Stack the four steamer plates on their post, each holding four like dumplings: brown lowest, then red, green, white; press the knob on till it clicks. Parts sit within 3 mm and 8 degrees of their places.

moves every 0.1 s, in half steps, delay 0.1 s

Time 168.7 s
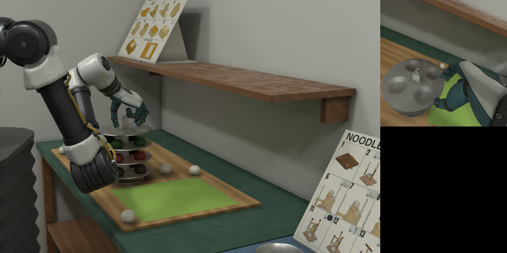C512 R456575619493595530591495540052t515513625i524580625m507580625r490541562l479539556e444586539

R508560405469504482500r500500502l500500502
R510562409469502486500r500500502
R512562409467502488500r500500502l500500502
R510560407467500488500r500500502
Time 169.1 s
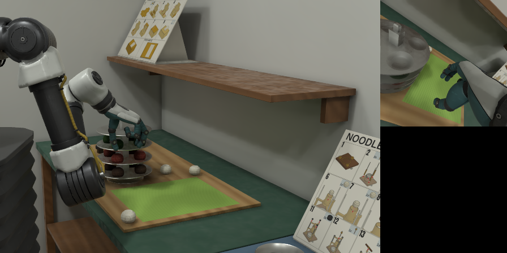C512 R459588599504600508592493540053t515513625i524580625m507580625r490540564l478539558e440588522

R508558405467500488500
R508554403469500488500
R507550401469500490500l501500500
R507546397471498492500
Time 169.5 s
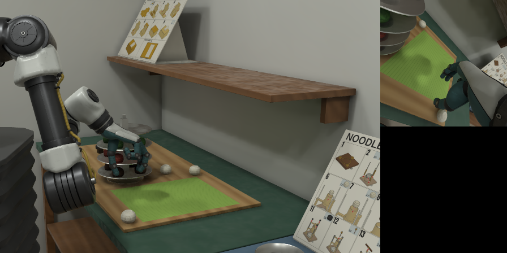C512 R461600578512598486591495541053t515513625i524580625m507580625r490540566l478539560e437585504

R507540399473496492500
R506532411476496494500
R505524429482498495500
R501512460490500497500
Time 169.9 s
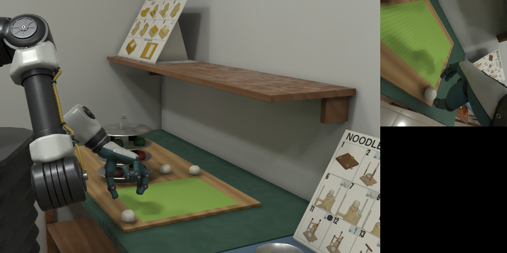C512 R463608557516593468590499544053t515513625i524580625m507580625r490540566l479539560e437575485

R499502486496500498500
hold
hold
hold
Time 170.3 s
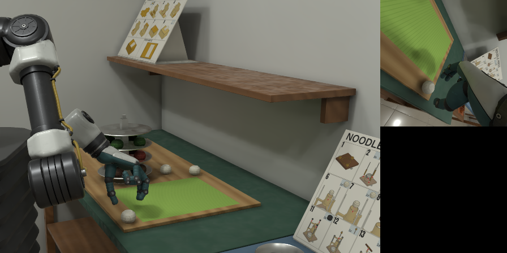C512 R463609554517592466590499544053t515513625i524580625m507580625r490540566l479539560e437572480

hold
R496498502
R496498504
hold
R498498504
hold
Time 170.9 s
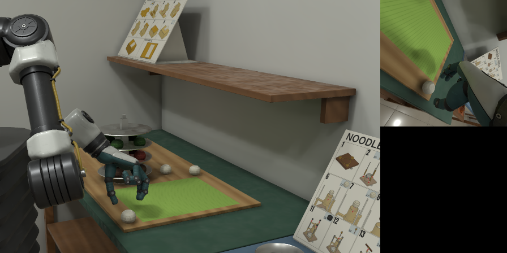C512 R463609554517592466590499544053t515513625i524580625m507580625r490540566l479539560e437572480

hold
R496524502t500505500i500495500m500495500
R496550502498500500500
R496550502t500505500i500495500m500495500
